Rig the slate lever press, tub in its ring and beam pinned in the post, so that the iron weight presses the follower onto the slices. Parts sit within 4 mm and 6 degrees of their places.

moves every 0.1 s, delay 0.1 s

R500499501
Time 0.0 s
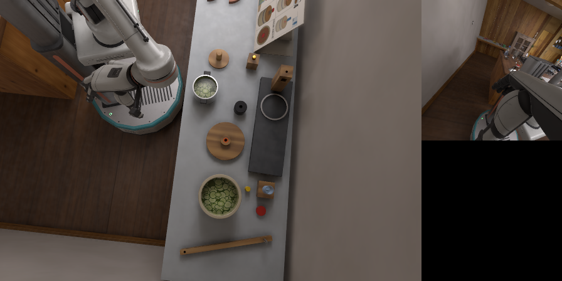C581 R424708311481596479406488532136t521485675i530648677m506649678r482650673l460647646e406646400

hold
Ri501500500m501500500r500485502l500497502
Ri503500500m502500500r501441491l502469509
Ri503500500m503500500r502416458l509424494
Rr503430425l510414454
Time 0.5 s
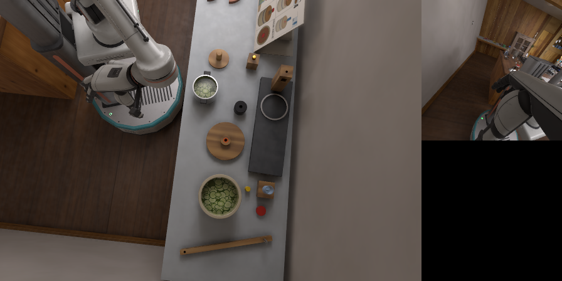C581 R424708311481596479406488532136t521485675i532648677m508649678r483588661l464608655e406646400

Rr502470440l506446436
Rr501494471l501487452
Rr501500495l499502479
Ri501500500r501500497l501500495
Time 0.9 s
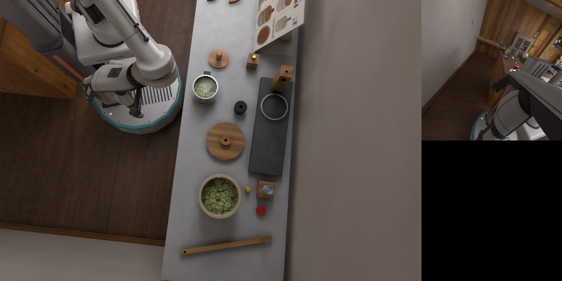C581 R424708311481596479406488532136t521484675i533648677m509649678r485556600l469555589e406646400

R496501498500497498500r500501493l501500495
R491503494501491496500
R489505490501487493500r500500497l501501498
R492507488500486490500r500500499
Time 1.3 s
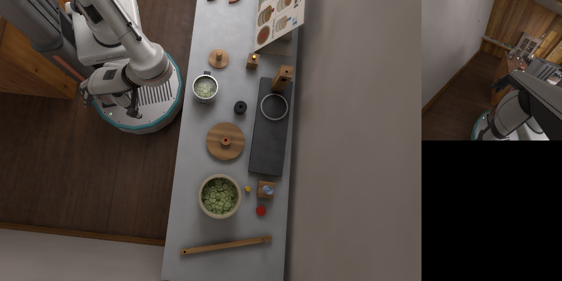C581 R422709309486597479403491523136t521484675i534648677m509649678r486557594l470555585e403645402

R497509488498485488500
R502510489497485488500
R506511490497486487500
R509511491496487486500
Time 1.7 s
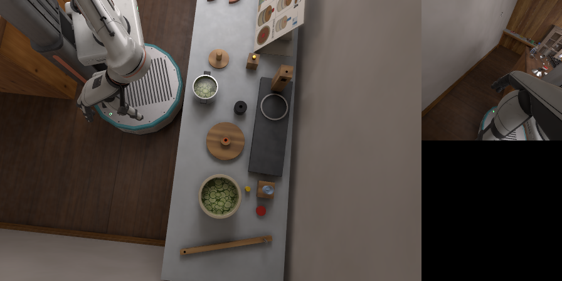C581 R423715302511597477401511499136t521484675i534648677m509649678r486557594l470556585e395643411

R513511493495487486500
R515511494495487486500
R518512495495487486500
R519513496495488486500
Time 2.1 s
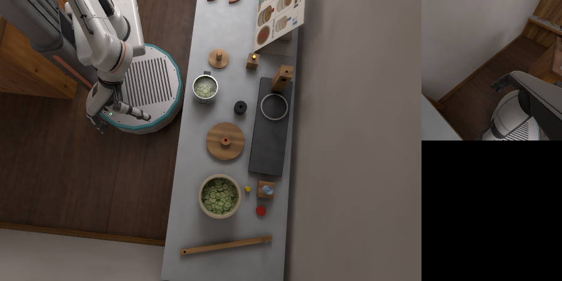C581 R431720299536590476407531478136t521484675i534648677m509649678r486557594l470556585e391642418

R521514497495488486500
R521514498494488486500
R522517500494488486500
R522521502494487487500
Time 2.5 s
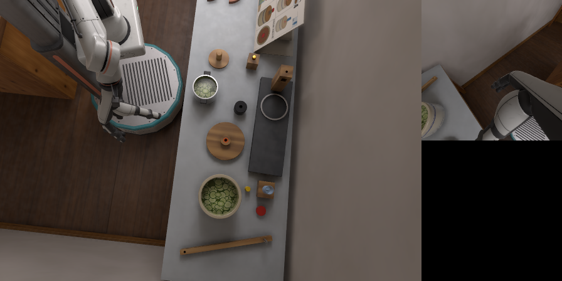C581 R442727298558579478421546459136t521484675i534648677m509649678r486557594l470556585e389642422

R521525503493487488500
R521528505491487488500
R519529507490489490500
R517527507490492492500
